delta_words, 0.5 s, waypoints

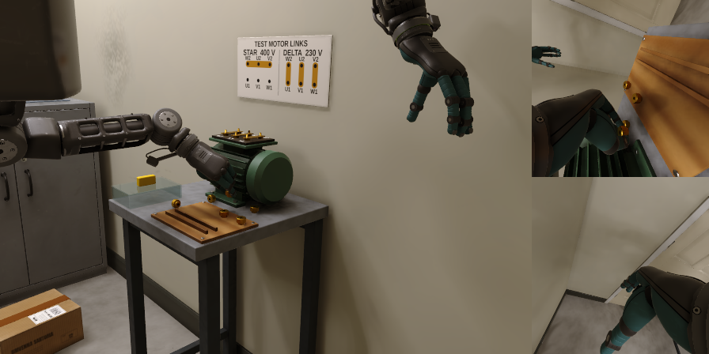R 288 94 733, 2 100 4, 41 3 -91, 96, tips 15 -12 123, 21 106 124, 4 106 125, -13 107 122. L -88 324 1063, 47 77 44, -68 -1 73, 7, tips 15 -32 124, 15 -63 125, 6 -44 63, -10 -42 57. Base. Camera 370, 1 26 97, 100 -2 0

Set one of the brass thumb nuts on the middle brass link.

R right 0 L left 4 up 89 away 13 close 7t501486495i502515495m500499499r499499499 B500500500
